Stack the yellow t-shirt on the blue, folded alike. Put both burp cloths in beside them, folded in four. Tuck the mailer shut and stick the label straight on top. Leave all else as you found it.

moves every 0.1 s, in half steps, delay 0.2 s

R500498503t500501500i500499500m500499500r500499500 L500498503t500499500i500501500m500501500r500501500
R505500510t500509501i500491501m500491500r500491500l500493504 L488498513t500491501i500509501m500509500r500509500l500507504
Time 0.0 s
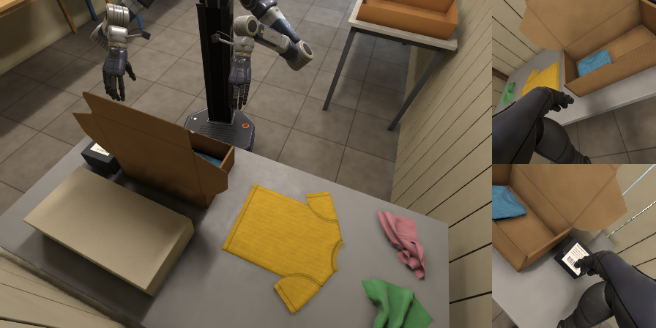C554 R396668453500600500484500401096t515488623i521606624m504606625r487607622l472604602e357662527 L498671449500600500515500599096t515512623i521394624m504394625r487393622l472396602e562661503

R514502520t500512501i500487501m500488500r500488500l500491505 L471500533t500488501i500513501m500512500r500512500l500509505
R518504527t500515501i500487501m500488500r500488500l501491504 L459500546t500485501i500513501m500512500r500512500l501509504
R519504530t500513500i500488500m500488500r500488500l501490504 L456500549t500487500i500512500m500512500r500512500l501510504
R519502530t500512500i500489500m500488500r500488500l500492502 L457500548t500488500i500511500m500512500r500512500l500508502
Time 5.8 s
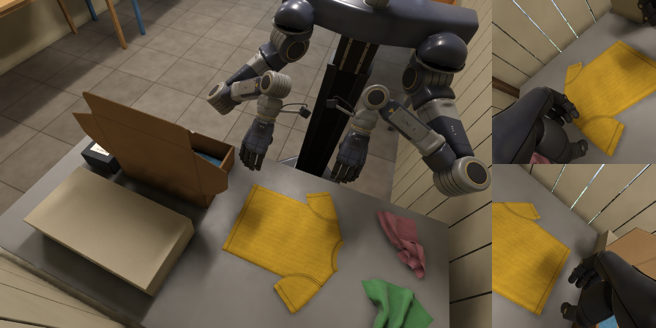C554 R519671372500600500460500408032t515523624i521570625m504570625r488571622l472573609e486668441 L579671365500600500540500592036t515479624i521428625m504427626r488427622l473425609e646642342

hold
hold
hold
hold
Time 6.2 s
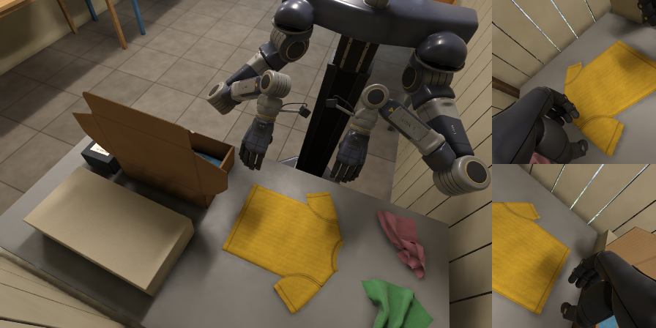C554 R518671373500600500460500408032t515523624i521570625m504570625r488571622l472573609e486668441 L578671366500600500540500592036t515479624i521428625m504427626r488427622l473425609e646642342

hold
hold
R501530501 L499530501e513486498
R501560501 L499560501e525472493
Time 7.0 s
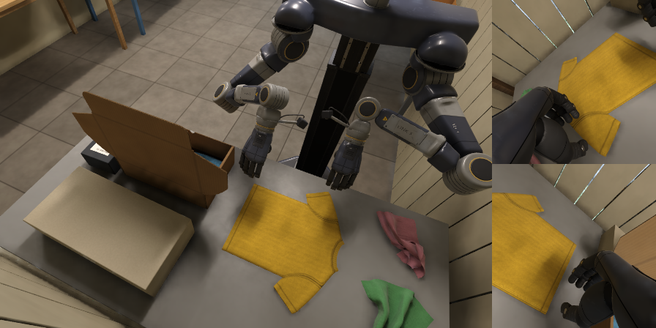C554 R518686373500600500460500408032t515523624i521570625m504571625r488571622l472573609e492676453 L578686365500600500540500592036t515479624i521428625m504427626r488427622l472425609e650639342

R503568503 L499568501
R503566503 L500566500e511534515
R501552501 L501552501e511532515
R501536501 L501536501
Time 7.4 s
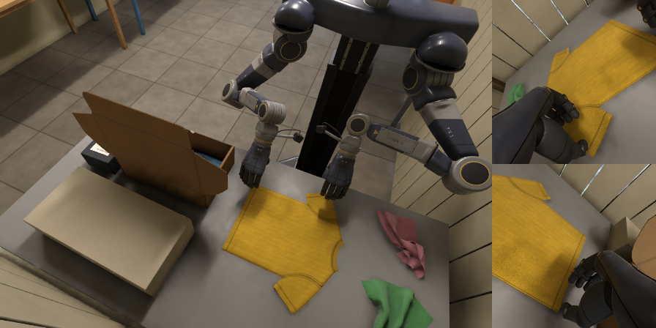C554 R519703373500600500460500408032t515523624i521570625m504571625r488571622l472573609e499680463 L577703365500600500540500592036t515479624i521428625m504427626r488427622l473425609e651645344

R501528501 L500528500
R501526501 L500526500
R500516503 L500516503
hold
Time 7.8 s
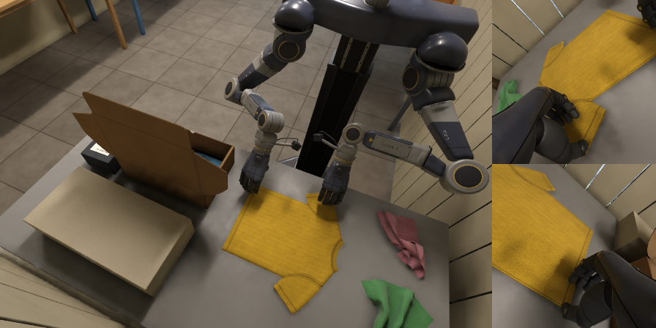C554 R519709373500600500460500408032t515523624i521570625m504571625r488571622l472573609e500680466 L577709365500600500540500592036t515479624i521428625m504427626r488427622l472425609e652649346

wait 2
R500500500 L501500501
R500502500
R501502501
L501500501
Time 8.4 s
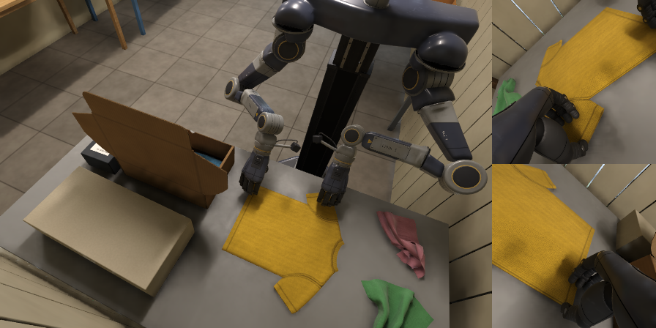C554 R519709373500600500460500408032t515523624i521570625m504571625r488571622l472573609e500680467 L577709365500600500540500592036t515479624i521428625m504427626r488427622l473425609e652649346

R501502501 L501502501
R501504501
R500504503
R500502503
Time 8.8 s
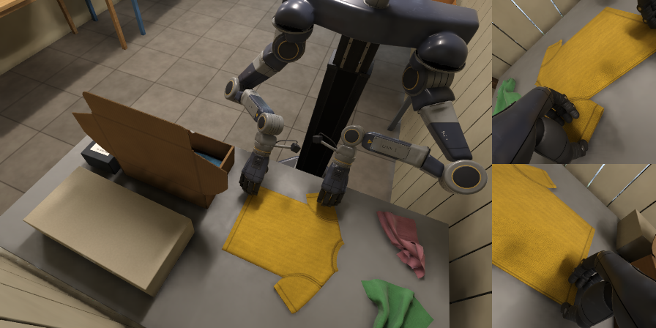C554 R519710373500600500460500408032t515523624i521570625m504571625r488571622l472573609e500680467 L577710365500600500540500592036t515479624i521428625m504427626r488427622l473425609e652649346

R501502501 L500502503
hold
L501500501
R501500501
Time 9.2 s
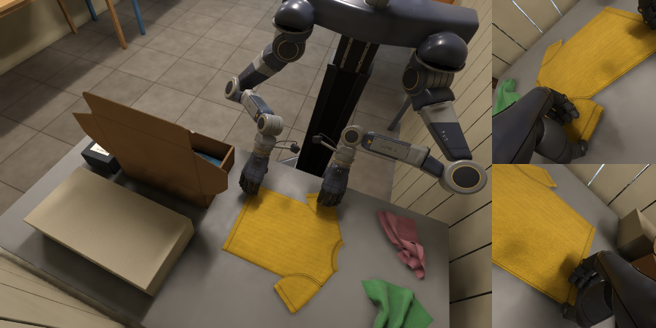C554 R519711373500600500460500408032t515523624i521570625m504571625r488571622l472573609e500680467 L577710365500600500540500592036t515479624i521428625m504427626r488427622l473425609e652649346

R501502501 L501500501
hold
hold
hold
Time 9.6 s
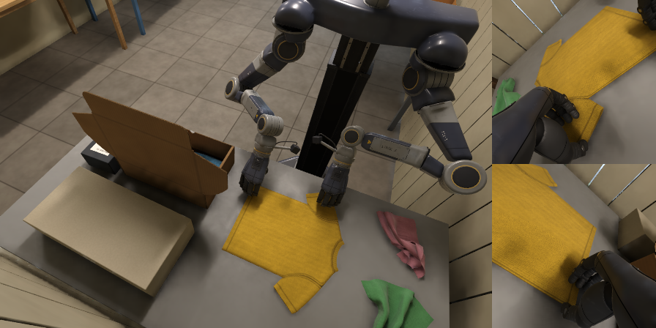C554 R519711373500600500460500408032t515523624i521570625m504571625r488571622l472573609e500680468 L577710365500600500540500592036t515479624i521428625m504427626r488427622l473425609e653649346

R501500501 L501502501
R501502501 L501508501
R500504503
R500504503 L499502501
hold
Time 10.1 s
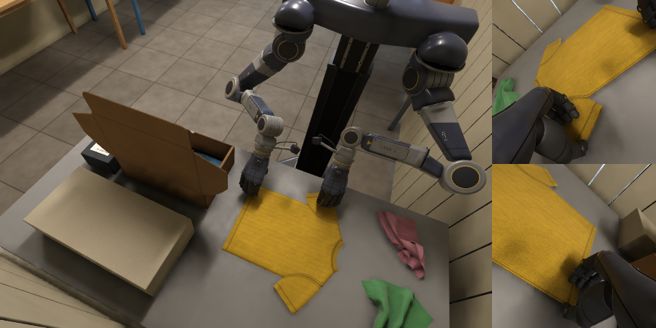C554 R519712373500600500460500408032t515523624i521570625m504570625r488571622l472573609e500680468 L577711365500600500540500592036t515479624i521428625m504427626r488427622l472425609e653650346

L501502501
R501504501m500500501 L501504501
hold
Ri500501501 L501504501
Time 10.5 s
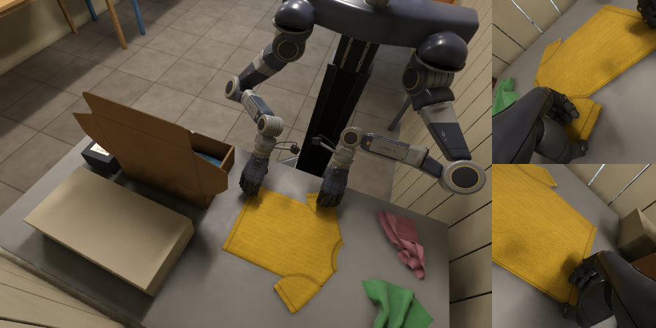C554 R519712373500600500460500408032t515523624i521570625m504570625r488571622l472573609e500680468 L577712365500600500540500592036t515479624i521428625m504428625r488427622l473425609e653650347

R500506503 Li500499501
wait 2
Rt500505500i500494500m500495500r500495500l500495500 L501506501t500495500i500505500m500505500r500505500l500505500
R501504501
Rt500505500i500493500m500495500r500494500l500495500 Lt500495500i500506500m500505500r500505500l500505500
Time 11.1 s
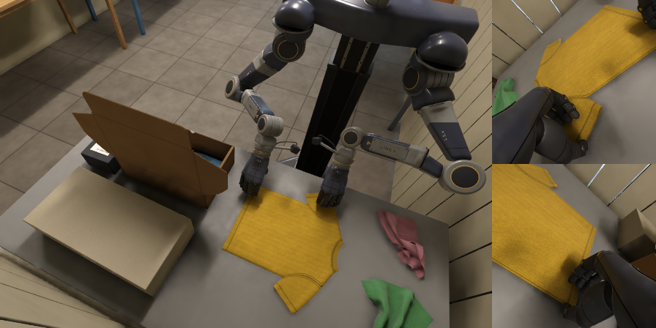C554 R519712373500600499460499408030t515524624i521569626m504569625r488570622l472572609e500680468 L577712365499600499540501592033t515478624i521429626m504429625r488428622l472426609e653650347

Rt500504500i500494500m500495500r500494500l500495500 L502504504t500496500i500506500m500505500r500505500l500505500
Rt500504500i500494500m500495500r500494500l500495500 Lt500496500i500505500m500505500r500505500l500505500
Rt500504500i500493499m500495500r500494500l500495500 Lt500496500i500506500m500505500r500505500l500505500
Rt500504500i500493499m500495500r500494500l500495500 Lt500496500i500505500m500505500r500505500l500505500
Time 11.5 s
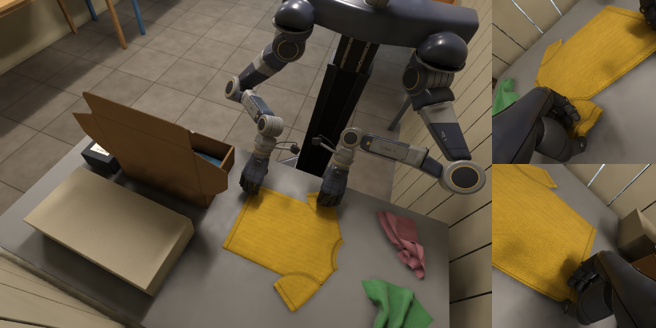C554 R519712372500600500460500408016t515530624i521561626m504562625r488562622l472565609e500680468 L577712365499600500540501592020t515472624i521437626m504436625r488435622l472433609e653650347

Rt500504500i500494500m500496500r500494500l500495500 Lt500496500i500506500m500505500r500505500l500505500
R500504503t500505500m500496500r500494500l500495500 Lt500496500i500506500m500505500r500505500l500505500
Rt500505500i500495500m500496500r500494500l501495500 L503506503t500496500i500506500m500505500r500505500l500505500
R500506503t500505500i500494499m500496500r500494500l501495500 Lt500495500i500506500m500505500r500505500l500505500
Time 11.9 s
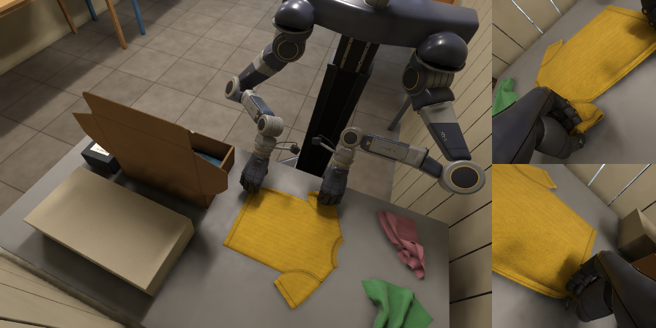C554 R519712372500600500460500408007t515534624i521554626m504557625r487555622l472559609e500680468 L577712365500600500540500592011t515468624i521443626m504441625r488441622l472439609e653650347

Rt500506500i500494499m500496501r500495499l500495500 Lt500495500i500506499m500505500r500505500l500505500
Rt500507499m500496500l500495500 Lt500495500i500506499m500505500r500506500l501505500
Rt500503499i500498499m500495500l500495500 Lt500493500m500505500r500506500l501505500
R500504503t500505499i500497499m500499500r500499500 Lt500497499i500502499m500505500r500505500l500505500
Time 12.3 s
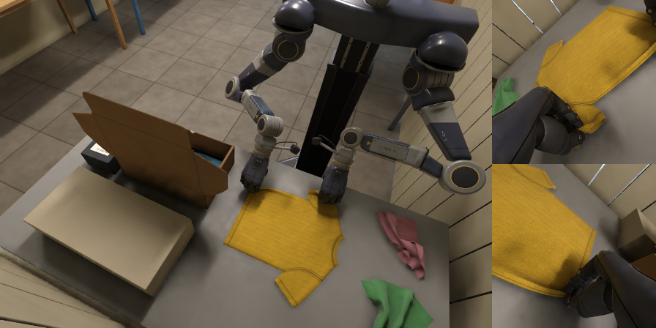C554 R519712373500600500460500408000t515537626i521551626m504552625r487548621l472552609e500680468 L577712365499600500540501592001t515464625i521449626m504448625r487448622l472446609e653650347

Rt501519493i499490496m500497498 Lt500490497i499505498m500502499
Rt503533486i498484493m501494496 L503504503t502475491i499513495m501505497l500502500
Rt505541479i497479490m501491495 Lt504463483i498520491m501508495
R499506501 L501504501t505460479i497523489m501510494
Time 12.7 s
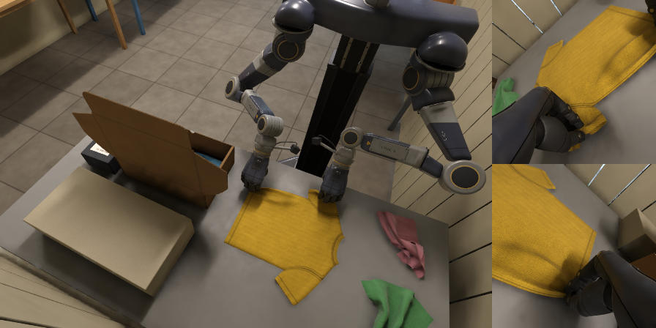C554 R519712373500600500460500408000t515537625i522550625m504550625r487547621l472548609e500680468 L577712365500600500540500592000t515464625i521449626m504450625r487453622l472451609e653650347

hold
Rt505540479
R500504500i497478489 L501506501
hold
L501504501
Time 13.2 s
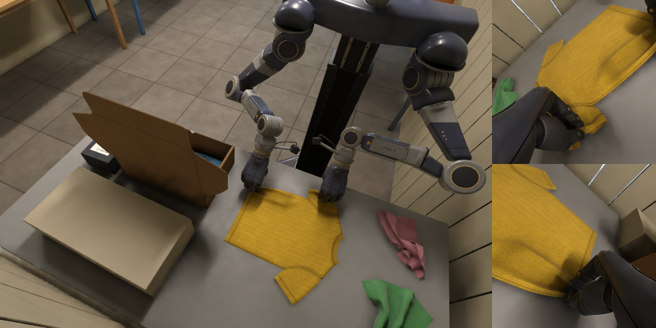C554 R519712373500600500460500408000t515538625i521550626m505550625r487547621l472548609e500680468 L577712365500600500540500592000t515462625i522448626m504450625r487453622l472451609e653650347

R500506503
Lm500510495
hold
Lm501510495
Lt505460479
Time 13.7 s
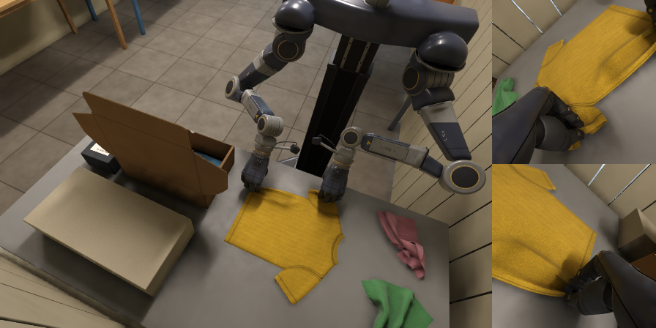C554 R519712373500600500460500408000t515539625i522551626m505550625r487547621l472548609e500680468 L577712365500600500540500592000t515462625i522448626m503452624r487453622l472451609e653650347

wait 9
R500502500 L498492496
R499498499 L497482489
R499494499 L494478486500502500500
R500492500 L495476488i497524488
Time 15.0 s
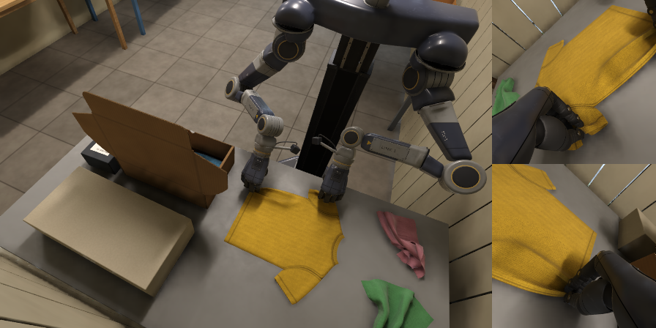C554 R519711372500600500460500408000t516539625i522552626m505550625r487547621l472548609e500680467 L577709364500600500540500592000t515461625i522448626m503452624r487453622l472451609e653649346

R500490500 L497474489
R501490499500502500500 L495474488
R500490497 L495478485499500499500
R500492497t505533481 L492480482
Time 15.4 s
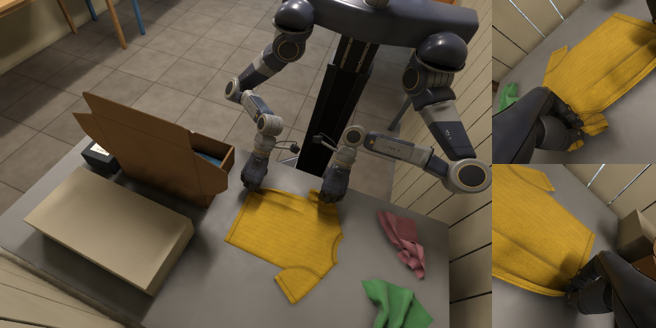C554 R518710372500600501460501409000t515544624i522551626m505547623r487547621l472548609e500681466 L575704361500600500540500591000t515461625i522447626m503452624r487453622l472451609e654647345

R498492496 L490480481e498484493
R498492496 L492480482e500480492
R499492499 L492480482
R499492499 L490480481
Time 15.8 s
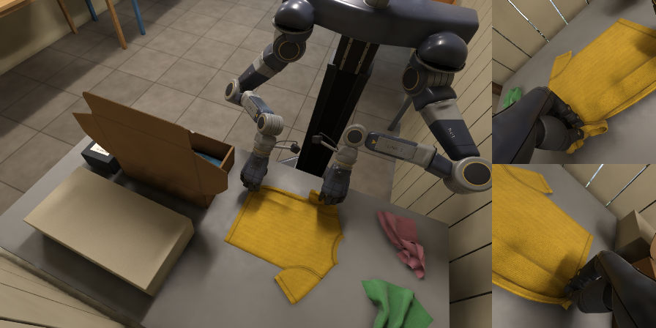C554 R518708371500600501459501409000t514546623i522550626m505547623r487547621l472548609e500681464 L574700357501600500540500591000t515461625i522447626m503452624r487453622l472451609e653643344

R498492496 L492484479
R498494496 L492490479
R498496496 L492492476
R497496495 L490492478
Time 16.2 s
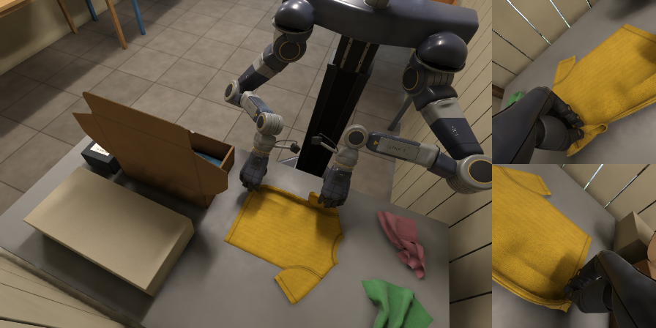C554 R518707370500600501459501409000t514546623i522550626m505547623r487547621l472548609e500681463 L571697352501600500540500591000t515461625i522447626m503452624r487453622l472451609e653641343

R498496496 L490490478
R498496496 L492492479e498488496
L495496488
hold
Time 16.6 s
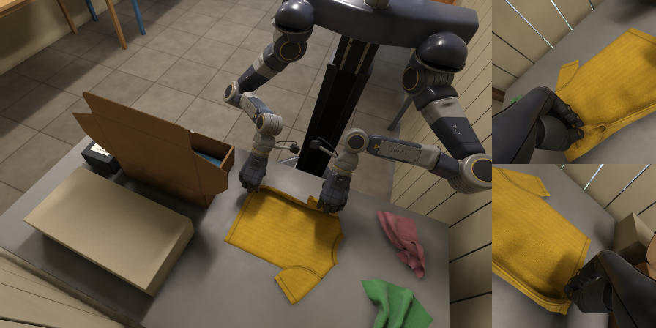C554 R517706368500600501459501409000t514546623i522550626m505547623r487547621l472548609e500681461 L569695346501600500540500591000t515461625i522447626m503452624r487453622l472451609e653639343

hold
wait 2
R504494501t505530482i497478489m500494497l500501500
R506488503t503518490i498489495m500501499r499506501l499506501
R506486503497498500500t501494500i499506500m499514502r500513501l498515501
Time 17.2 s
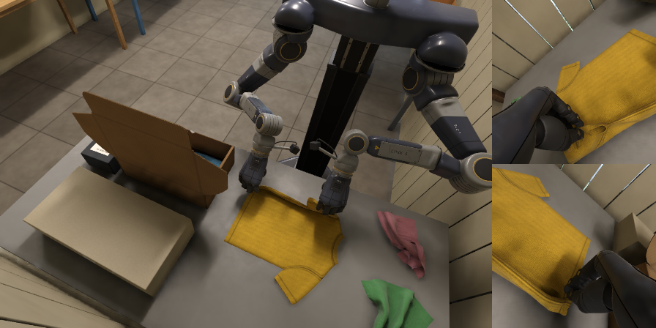C554 R517706368500600501459501409000t514546623i522550626m505547623r487547621l472548609e499681461 L569695346500600500541500591000t515461625i522447626m503452624r487453622l472451609e653639342

R506486503t501479502i501518500m499520503r500522501l500520500
R509492505t500476502i500516500m500516502r500515500l501518499
R509496508i500514499m500512500r501508499l501510499
R509496511t500492500r500505499l501505499
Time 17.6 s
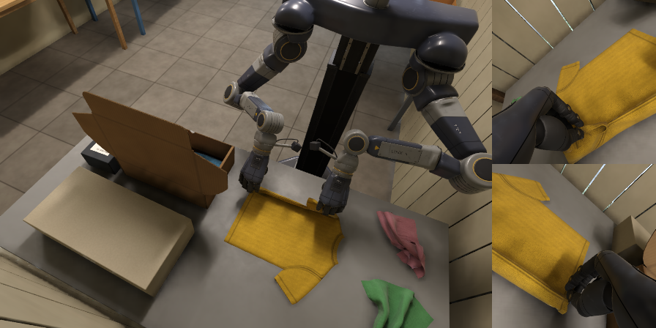C554 R518703369500600499460499408020t515530624i522565626m504565625r487566622l472569610e499681460 L569695346500600500540500591000t515461625i522447626m503452624r487453622l472451609e653639342

R509498511m500504500
R508504509r500503500
R505510507
hold
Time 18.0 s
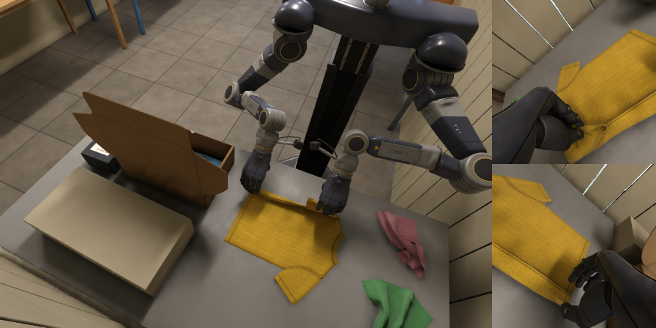C554 R520703370500600499460499408034t515522624i521572625m504571625r487571621l473574609e500681462 L569695346500600500540500591000t515461625i522447626m503452624r487453622l472451609e653639342

hold
hold
R501512501
R500524503501500501500
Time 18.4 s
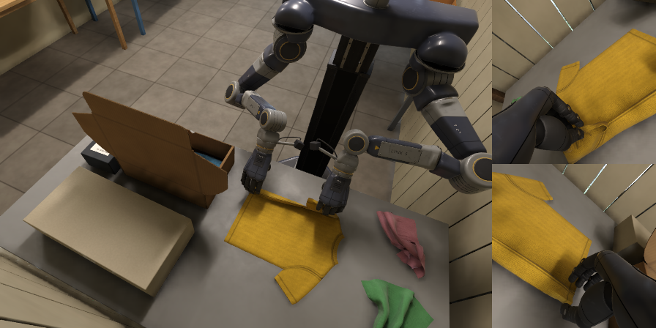C554 R520704371500600499460499408034t515522624i521572625m504571625r488572622l473574609e501681462 L569695346500600500540500591000t515461625i522447626m503452624r487453622l472451609e653639342

R500528503
R501526501500502500500
R501516501
R500504503500500500500
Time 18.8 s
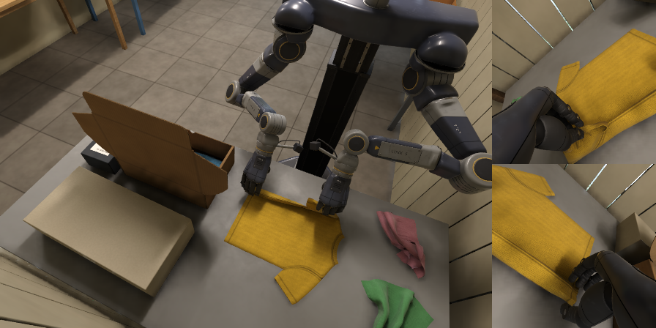C554 R520709371500600500460500408034t515522624i521572625m504571625r488572622l473574609e502682465 L569695346500600500540500591000t515461625i522447626m503452624r487453622l472451609e653639342

hold
hold
Rt500504500i500497500m500496500r500496500l500495500
Rt500505500r500495500
R501500501t500505500i500497500m500495500r500495500l500495500
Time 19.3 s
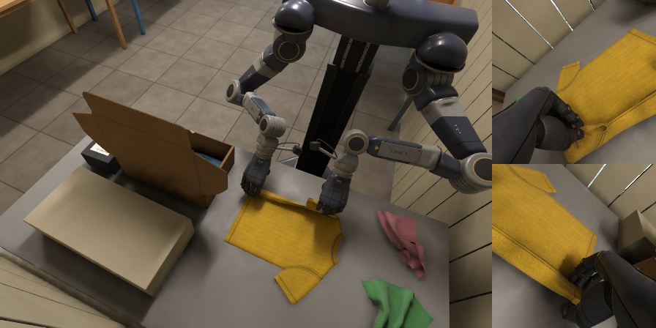C554 R520710371500600500460500409033t515523624i521571625m504570625r488571622l473573609e502682465 L569695346500600500540500591000t515461625i522447626m503452624r487453622l472451609e653639342

Rt500504500i500497500m500496500r500495500l500495500
Rt500504500i500497500m500496500r500495500l500495500
Rt500504500i500497500m500495500r500495500l500495500
Rt500504500i500497500m500495500r500495500l500496500
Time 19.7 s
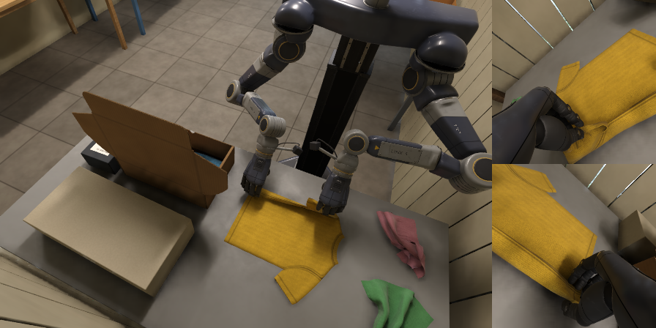C554 R520711371500600500460500409023t515528624i521567625m504565625r488565622l472566609e502682465 L569695346500600500540500591000t515461625i522447626m503452624r487453622l472451609e653639342

Rt500504500i500497500m500495500r500495500l500496500
Rt500504500i500497500m500495500r500495500l500496500
Rt500504500i500497500m500495500r500495500l500496500
Rt500504500i500497500m500495500r500495500l500496500
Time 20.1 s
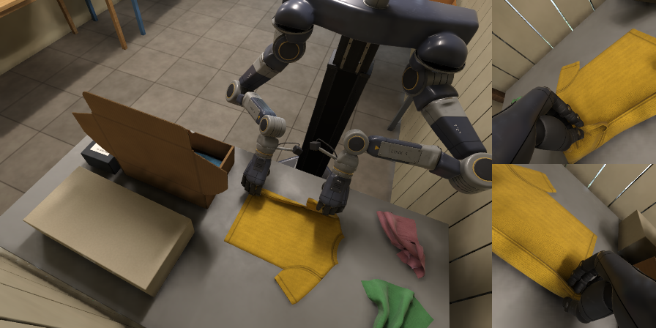C554 R520711371500600500460500409012t515534624i521563625m504558625r488557622l472560609e502682465 L569695346500600500540500591000t515461625i522447626m503452624r487453622l472451609e653639342

Rt500504500i500497500m500495500r500495500l500495500
Rt500504500i500496500m500495500r500495500l500495500
Rt500505500m500495500r500495500l501495500
Rt499505500i500496500m500495500r500496500l501495500
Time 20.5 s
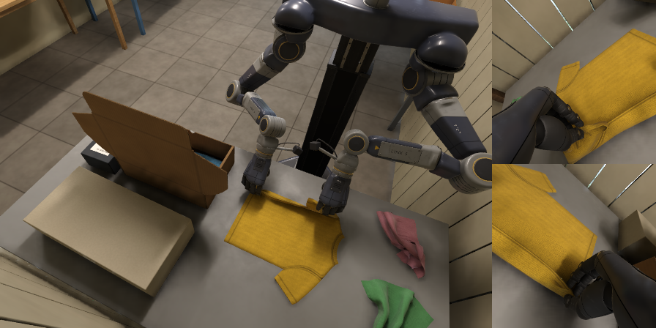C554 R520711371500600500460500409003t516538624i521559625m504552626r487551622l472554609e502682465 L569695346500600500540500591000t515461625i522447626m503452624r487453622l472451609e653639342

Rt499506500i500496501m500495500
Rt500507499i500496500m500496499
Ri500494499
Rt500503499i500493499
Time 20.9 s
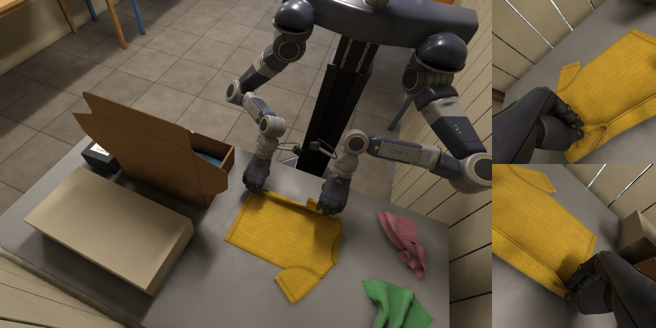C554 R520710371500600500460500409000t515539626i521556626m504550627r487547622l473549609e502682465 L569695346500600500540500591000t515461625i522447626m503452624r487453622l472451609e653639342

hold
Ri499492498
Rt501519494i498491497m501493497
Rt503533486i498485493m501490495
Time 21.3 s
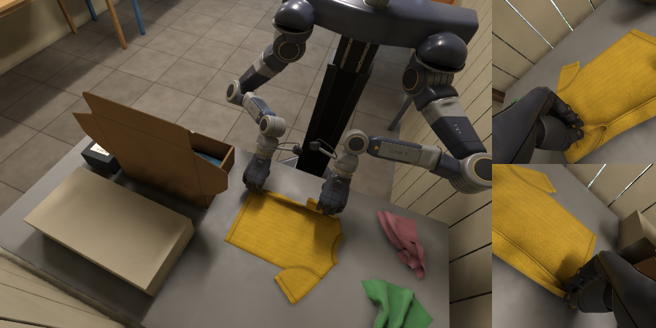C554 R520710371500600500460500409000t515538626i522552626m504549627r487547622l473549609e502682465 L569695346500600500540500591000t515461625i522447626m503452624r487453622l472451609e653639342

Rt505543478i498480490m501488493
hold
Rm501488493
hold
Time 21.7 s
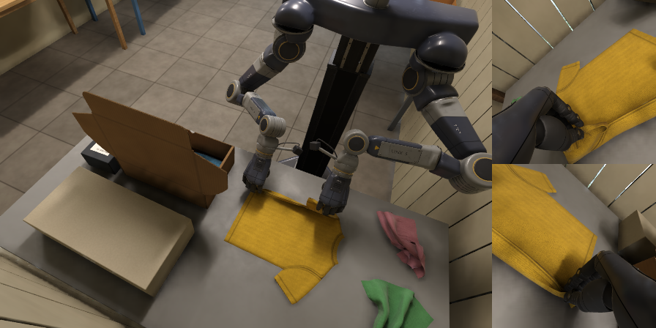C554 R520710371500600500460500409000t516541626i522553626m504548626r487547622l473549609e502682465 L569695346500600500540500591000t515461625i522447626m503452624r487453622l472451609e653639342

Ri498477489
hold
R501498501 L500498500
R499494499 L495500493
R498488496 L492500485
R497486495 L492502482501500501500
R498486493 L493502481
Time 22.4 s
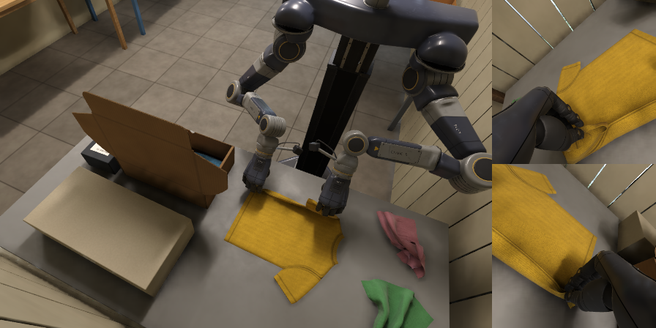C554 R520709370500600500460500408000t516541625i521553626m504548626r487547622l473549609e502682464 L568695344501600500540500591000t515461625i522447626m503452624r487453622l472451609e653639342

R498490493 L495504485
R497494495 L494506486499500501500
R497496495 L494508486
R497496495 L494510486
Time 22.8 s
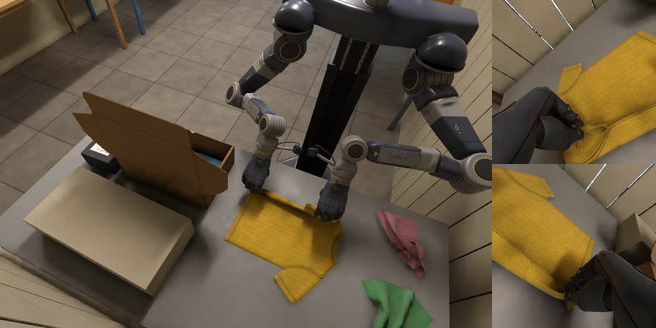C554 R519707368500600500460500409000t516541625i521553626m504548626r487547622l473549609e501682461 L566696340500600500540500591000t515461625i522447626m503452624r487453622l472451609e653639343

R497496495 L494510486e494494497
R495496493 L495508488e493496499
R498496493 L495508488e497502500
R498498493 L495510488
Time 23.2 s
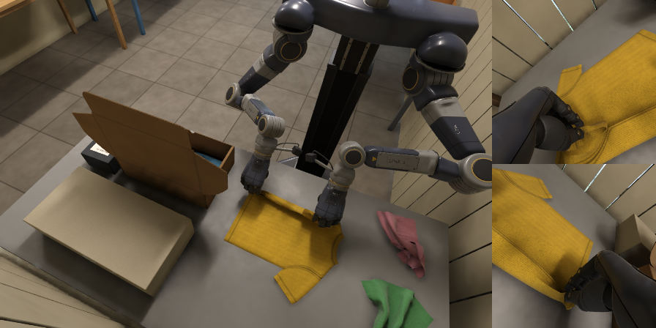C554 R518706366500600500460500409000t516541625i521553626m504548626r487547622l473549609e501682460 L564699336500600500541500591000t515461625i522447626m503452624r487453622l472451609e652639342

R497500495 L495512488
R497502495 L494512489
R498504493 L495512490
R500504494 L495512490
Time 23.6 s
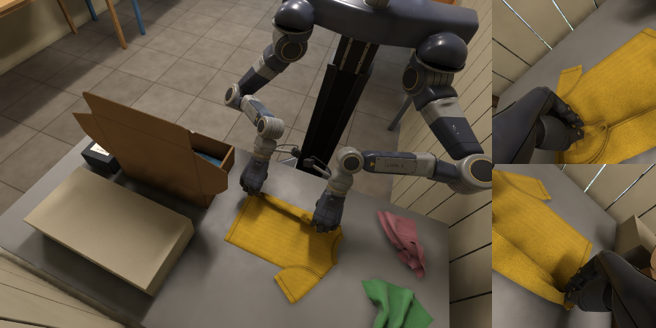C554 R517707365500600500460500409000t516541625i521553626m504548626r487547622l473549609e500681458 L563702333500600500541500591000t515461625i522447626m503452624r487453622l472451609e651640343

R498504496 L497512489
R497504495 L497512489
R497504495 L495512488
R498504496 L495512490
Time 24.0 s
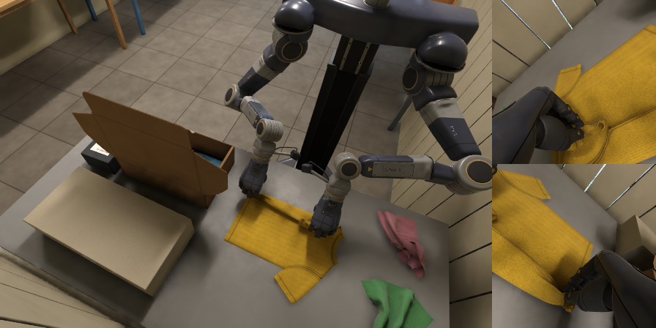C554 R517708363500600500460500409000t516541625i521553626m504548626r487547622l473549609e500681457 L562705330500600500541500591000t515461625i522447626m503452624r487453622l472451609e651642343

R500502497 L498506496
L500500500
hold
hold
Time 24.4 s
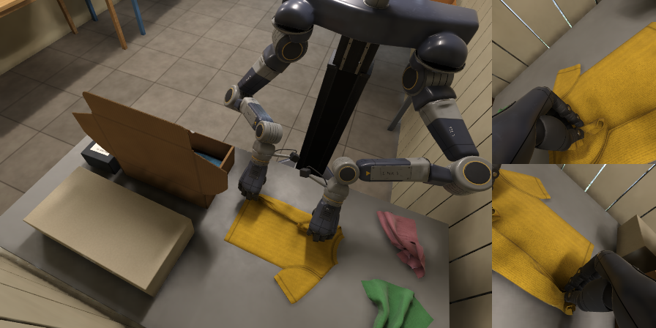C554 R517708362500600500460500409000t516541625i521553626m504548626r487547622l473549609e500681457 L561706329500600500541500591000t515461625i522447626m503452624r487453622l472451609e650642343

R500504500 L501510499500498500500
R499508499499498499500 L500520497e492504500
L500516497
hold
hold
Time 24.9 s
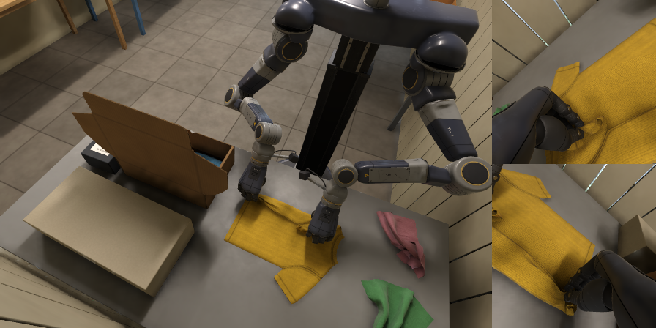C554 R516710362500600500460500408000t516541625i521553626m504548626r487547622l473549609e500682457 L561709328500600500540500592000t515461625i522447626m503452624r487453622l472451609e649643343

hold
Rt504535482i498481491m501491494r500502500l499502501 Lt504465482i497521490m502506496r500498500l500498500
R500500500t501515493i499498498m500505499r499511501l499506501 L500498500t502485493i499504498m501494500r500493500l498491501
R500500497500502503500t499490498i499512499m499516499r499523502l499518501 L499496499t500509499i499488500m501486501r499483500l499480501
R500498497t499479500i499516500m499519500r500517500l500520500 L499496499t499518500i499483499m501484501r500481500l500479500
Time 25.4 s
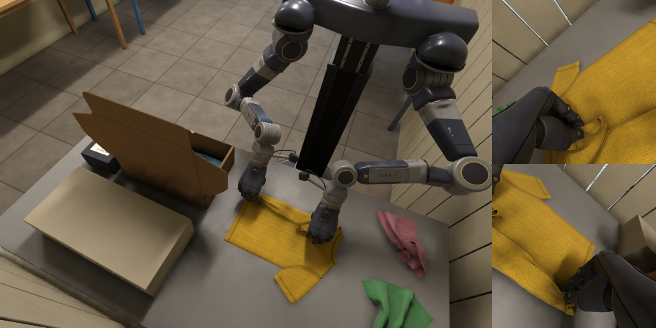C554 R516710362500600500460500408000t516543624i522557627m504552626r487554622l472554610e500682457 L561709328500600500540500592000t516459624i522445627m503447625r487448622l471445610e649643343

R498498496t499475500i500516498m500516499r501508499l501513499 L498498496t500522501i499482499m501485500r501488500
R497500495t500487500i500508499m500509499r501506498l501507499 L497500495499502499500t500512500i500490499m500490500r501491500l501493499
R498500493t500497500m500504500l501504499 L497500495t500503500i500497500
R497500495i500499501r500504500 L498500496500500500500i500501500
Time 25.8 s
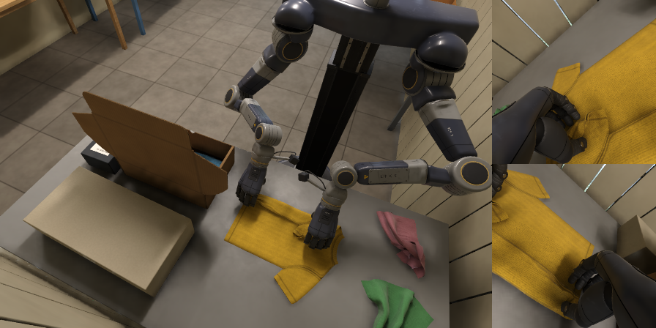C554 R516710360499600500460500408035t515521624i521572625m504571625r488570622l472571609e500681456 L560709327500600499541500591035t515479624i521428625m504430625r488431622l472427610e649643343

R497498495l500502500 L498500493
R498498493 L498500493
R498500493e491494492 L498498493
R497500495 L497498495
